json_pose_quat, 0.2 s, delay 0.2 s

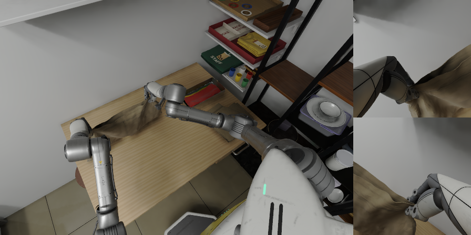R 746 -166 339, 32 14 -94, 94 10 33, 0, tips 17 40 135, 28 51 135, 8 54 137, -11 51 131. L 746 153 339, 33 -13 -93, -93 9 -34, 0, tips 17 -39 135, 19 -55 135, 8 -52 136, -12 -51 132. Base. Camera 167 104 1087, 44 -35 -83, -61 -80 2
{"right": {"position": [0.746, -0.166, 0.339], "rotation": [0.076, 0.650, 0.739, 0.160], "gripper": 0.000, "thumb": [0.017, 0.040, 0.135], "index": [0.028, 0.051, 0.135], "middle": [0.008, 0.054, 0.137], "ring": [-0.011, 0.051, 0.131]}, "left": {"position": [0.746, 0.153, 0.339], "rotation": [0.084, -0.654, 0.735, -0.160], "gripper": 0.000, "thumb": [0.017, -0.039, 0.135], "index": [0.019, -0.055, 0.135], "middle": [0.008, -0.052, 0.136], "ring": [-0.012, -0.051, 0.132]}, "base": [0.000, 0.000, 0.000]}

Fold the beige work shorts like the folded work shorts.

{"right": {"position": [0.725, -0.166, 0.321], "rotation": [0.080, 0.653, 0.735, 0.165], "thumb": [0.020, 0.069, 0.122], "index": [0.021, 0.038, 0.129], "middle": [0.006, 0.044, 0.131], "ring": [-0.011, 0.052, 0.131]}, "left": {"position": [0.724, 0.153, 0.321], "rotation": [0.086, -0.654, 0.733, -0.165], "thumb": [0.021, -0.070, 0.122], "index": [0.021, -0.038, 0.129], "middle": [0.006, -0.043, 0.131], "ring": [-0.012, -0.052, 0.131]}}
